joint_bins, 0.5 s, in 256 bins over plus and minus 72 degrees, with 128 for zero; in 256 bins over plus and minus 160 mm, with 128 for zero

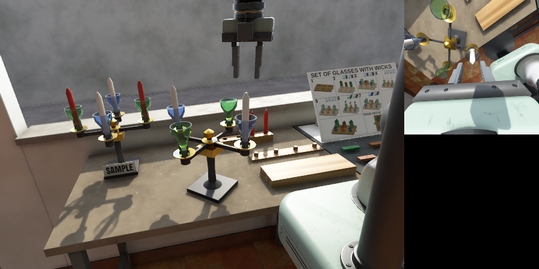R joints -19 -7 15 119 3 66 62, 320 202 369, 2 3 -100, -50 -87 -4, 40. Torso joints 470. Base. Camera -282 416 488, 91 -14 -40, -18 -98 -7

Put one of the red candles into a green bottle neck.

138 148 118 124 123 114 110 92 128 128 128 128
